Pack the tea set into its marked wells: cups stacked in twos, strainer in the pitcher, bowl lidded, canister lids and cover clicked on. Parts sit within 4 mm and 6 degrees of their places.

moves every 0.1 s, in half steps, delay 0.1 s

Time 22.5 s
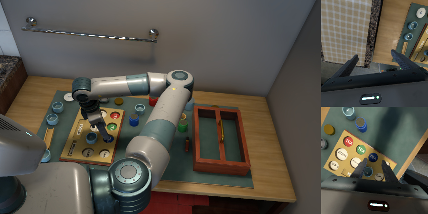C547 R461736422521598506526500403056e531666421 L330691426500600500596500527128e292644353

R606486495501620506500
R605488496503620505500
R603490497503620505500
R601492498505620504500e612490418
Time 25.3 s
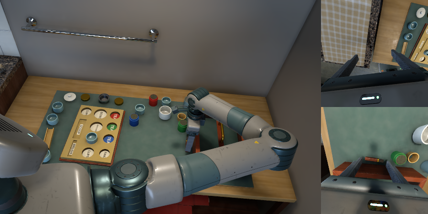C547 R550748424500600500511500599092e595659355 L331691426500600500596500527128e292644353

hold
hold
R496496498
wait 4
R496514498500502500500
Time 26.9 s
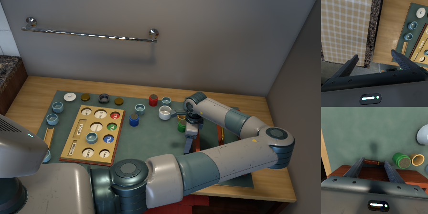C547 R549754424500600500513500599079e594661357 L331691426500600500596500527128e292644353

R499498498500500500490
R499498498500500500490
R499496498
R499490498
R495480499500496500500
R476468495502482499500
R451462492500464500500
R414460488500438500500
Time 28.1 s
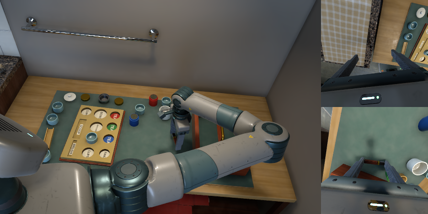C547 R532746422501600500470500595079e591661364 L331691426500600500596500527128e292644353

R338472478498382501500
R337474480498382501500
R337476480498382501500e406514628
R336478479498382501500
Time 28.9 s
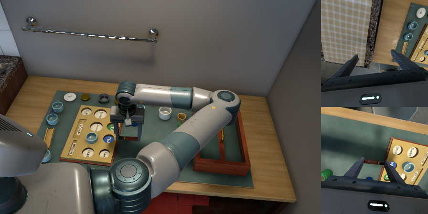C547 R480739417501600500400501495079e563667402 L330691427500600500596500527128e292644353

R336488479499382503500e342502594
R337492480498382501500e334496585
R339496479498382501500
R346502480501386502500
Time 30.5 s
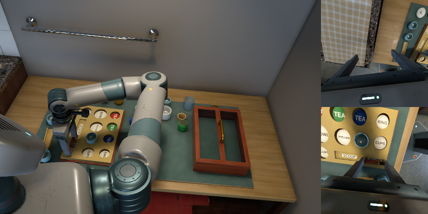C547 R424747410500600500491500400079e507673427 L330691426500600500596500527128e292644353

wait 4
R503498498
hold
hold
hold
R505502497
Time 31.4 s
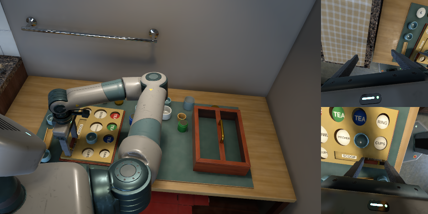C547 R424747410500600500491500400079e507674427 L330691426500600500596500527128e292644353

R508506498
hold
hold
hold
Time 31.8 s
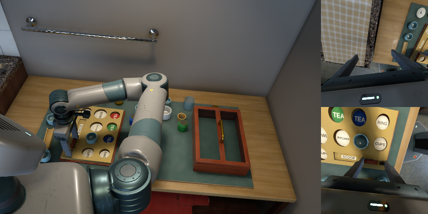C547 R425748410500600500491500400079e508674426 L330691426500600500596500527128e292644353

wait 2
R502500496
R502504496
R502510496
R502514499
R502514499
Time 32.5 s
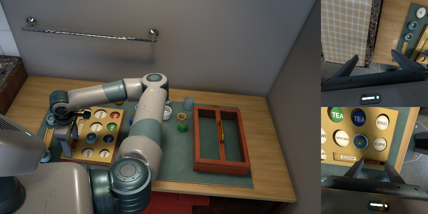C547 R425749410500600500491500400079e508675426 L330691426500600500596500527128e292644353

hold
hold
hold
R502502499
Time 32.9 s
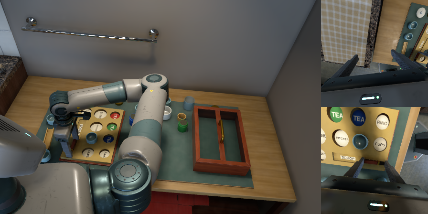C547 R425749410500600500491500400079e508675426 L330691426500600500596500527128e292644353

R502494499
R502488499
R502482499
hold
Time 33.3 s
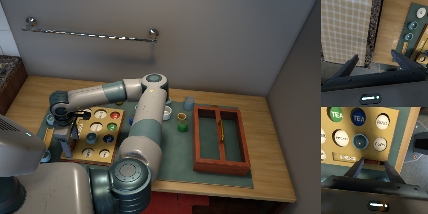C547 R425749410500600500491500400079e508675426 L330691427500600500596500527128e292644353

hold
hold
hold
hold
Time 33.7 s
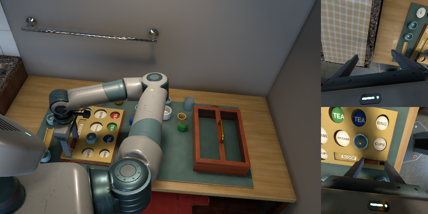C547 R425747410500600500491500400079e508674426 L330691426500600500596500527128e292644353

R501500497
R499504498e491496501
R499510498
R500514500
R502516499
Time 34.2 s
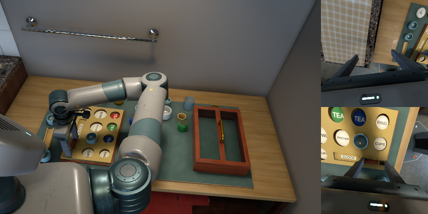C547 R425748410500600500491500400079e508673426 L330691426500600500596500527128e292644353

R502514499
R502508499
hold
hold
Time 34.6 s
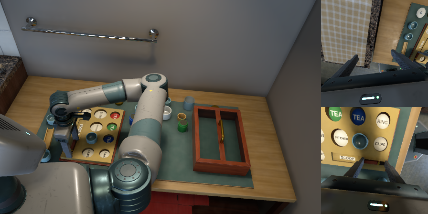C547 R425750410500600500491500400079e508675426 L330691426500600500596500527128e292644353

hold
R501500497500500500510
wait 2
R502498499
R502492499
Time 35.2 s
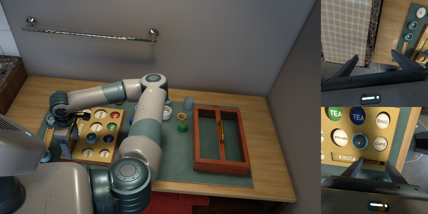C547 R425751410500600500491500400089e508675426 L330691426500600500596500527128e292644353

R502482499
R496470500500508500500
R485462506500522500500
R468460512500544500500
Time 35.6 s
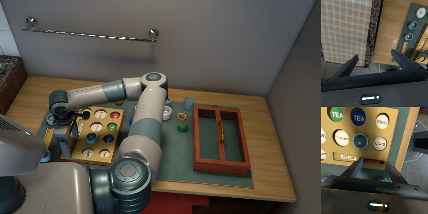C547 R424748410500600500489500401089e508674426 L330691426500600500596500527128e292644353

R449464521500568500500
R434470530502588499500
R424480533502600499500
R421488535502608499460
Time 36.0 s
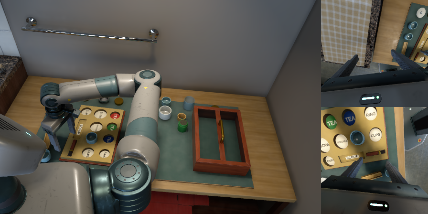C547 R416742414501600500453500412089e501672427 L330691426500600500596500527128e292644353

R419498536503610501460
R421506535503608501462
R424512533501604502500
R436516529501590502500
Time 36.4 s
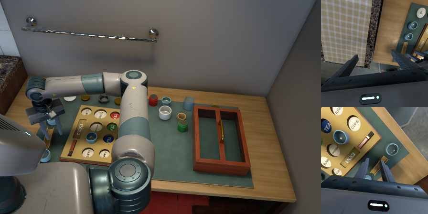C547 R403742420501600500411501454042e489674427 L330691426500600500596500527128e292644353

R450520522501570502500
R467520515503548501500
R483520507
R495516503
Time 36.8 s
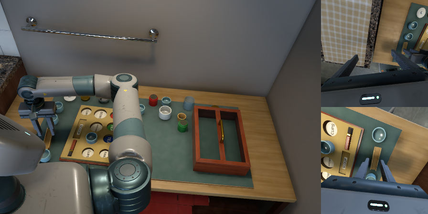C547 R395746423501600500400501490042e480677426 L330691426500600500596500527128e292644353

R499514498
R502510499
hold
hold
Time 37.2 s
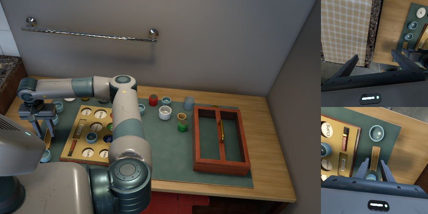C547 R395748424501600500400501493042e479679426 L330691426500600500596500527128e292644353

hold
hold
R501514497
R501530497e498514497
R502536496e498514497
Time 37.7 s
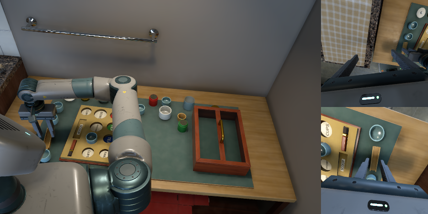C547 R394749424500600500400500493042e479679426 L330691426500600500596500527128e292644353

R502528496e498514497
R502516496e496510498
R501508497500500500460
R502502499500500500460
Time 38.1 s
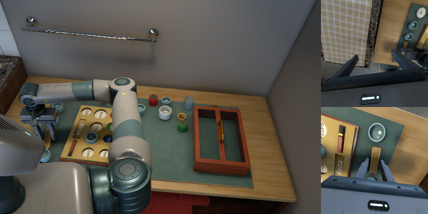C547 R394754423501600500400501493037e479681425 L330691426500600500596500527128e292644353

R502500499500500500471
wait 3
R502496499
R502476499
R507452500
R525426506500504500500
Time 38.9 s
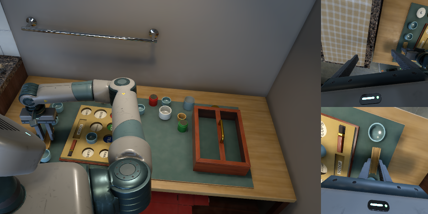C547 R394754423501600500400501493029e479681425 L330691426500600500596500527128e292644353

R550414517500508500500
R585422533500512500500
R614442544498516501500
R632466550498518501500
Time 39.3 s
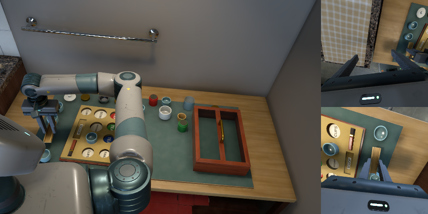C547 R400742426500600501400501496029e485674427 L330691426500600500596500527128e292644353

R635486550500518500500
R615504541500516500500
R586516531499512498500
R551526516
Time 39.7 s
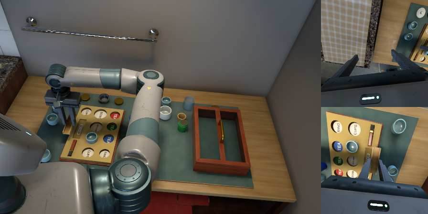C547 R421738434500600500400500506029e506672427 L330691426500600500596500527128e292644353

R526532508
R511534503
R504532500
R502526499
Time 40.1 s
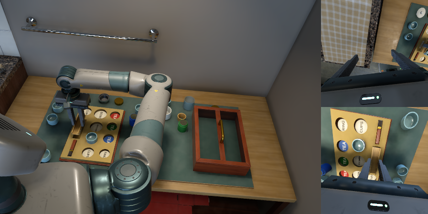C547 R427743436501600499400501509029e511675426 L330691426500600500596500527128e292644353

R501518497
hold
hold
R502500499
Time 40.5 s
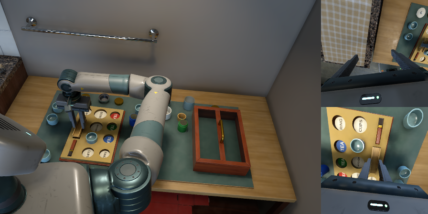C547 R427747436501600499400501509029e511677425 L330691426500600500596500527128e292644353

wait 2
R501504497
R501510497
R501516497
R501518497
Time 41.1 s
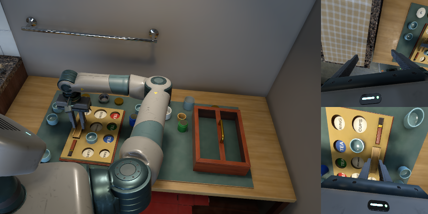C547 R427748436501600499400501509029e511677425 L330691426500600500596500527128e292644353

R501518497
R502514499
R500508500
R500506500
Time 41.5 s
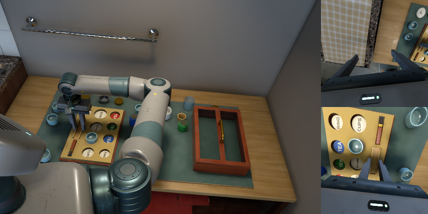C547 R427750436501600500400501509029e511679425 L330691426500600500596500527128e292644353

hold
hold
R502506499501500502510
hold
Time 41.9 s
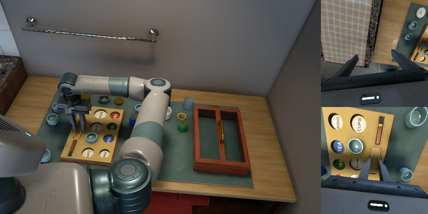C547 R427750436501600500400501509029e511679425 L330691426500600500596500527128e292644353

hold
hold
R502496499
R502482499
R489466504
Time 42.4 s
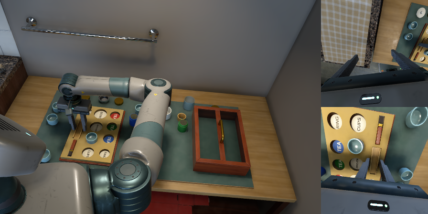C547 R427751436500600500400500509039e511679425 L330691426500600500596500527128e292644353

R467454510
R433454521500502500500
R399460534e393472515
R375468544500504500521
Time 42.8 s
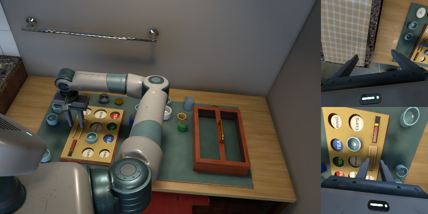C547 R423745438500600500400500509039e507676426 L330691426500600500596500527128e292644353

R364480548502504499500
R377490543502504499500
R401498533503504501500
R434506523
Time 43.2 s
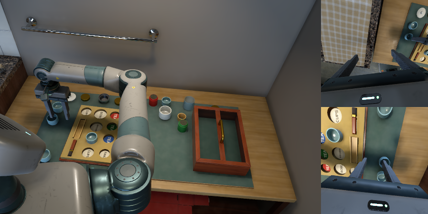C547 R402742445501600499401501511060e485673427 L330691426500600500596500527128e292644353

R465510511
R487512505
R498512501
R502510499
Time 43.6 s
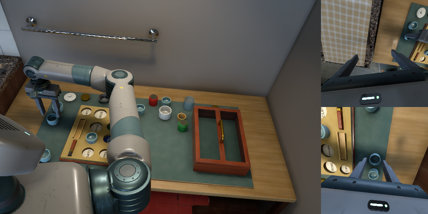C547 R394743448500600500401500512060e476673426 L330691426500600500596500527128e292644353

R501506497500500500500
hold
hold
hold
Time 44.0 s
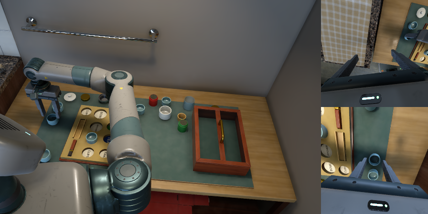C547 R393745448500600500401500512060e476674426 L330691426500600500596500527128e292644353

hold
R502518496
R502536496
R502542496
R501534497
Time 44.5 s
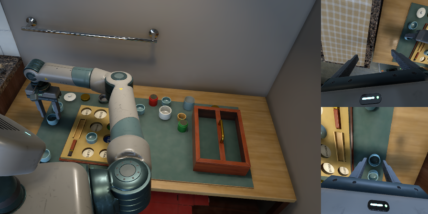C547 R393747448501600500401501512060e476675426 L330691426500600500596500527128e292644353

R501520497
R501510497500500500460
R502502499500500500460
R502498499500500500460
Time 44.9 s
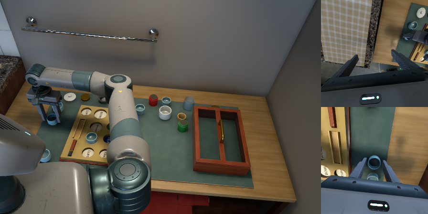C547 R393752448501600500401501512060e475678425 L330691426500600500596500527128e292644353

R503498498500500500490
R503498498500500500490
R503498498500500500490
R503496498
R502486499
R504474500
R520462507
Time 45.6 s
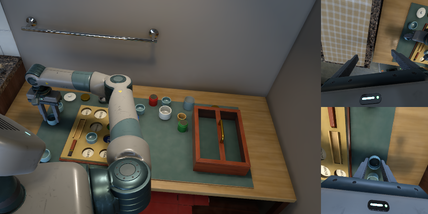C547 R393751448501600500401501512046e475678425 L330691426500600500596500527128e292644353

R541454515
R569452526
R591452536
R610458544
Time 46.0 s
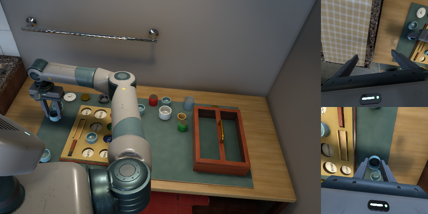C547 R398745450501600500401501512046e480674427 L330691426500600500596500527128e292644353

R621466547
R619474548
R613482545
R591492536
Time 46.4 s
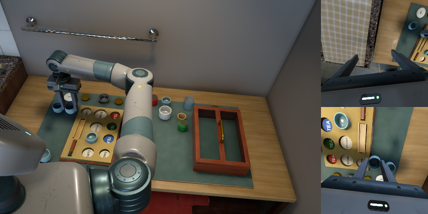C547 R416740457500600500401500512046e496671428 L330691426500600500596500527128e292644353

R569500526
R541510515
R522516506
R509520499
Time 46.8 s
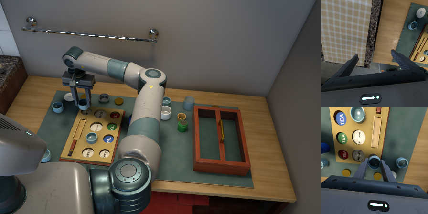C547 R428739463500600500401501512046e506670427 L330691426500600500596500527128e292644353

R503522498
R501520497
R502516499
hold
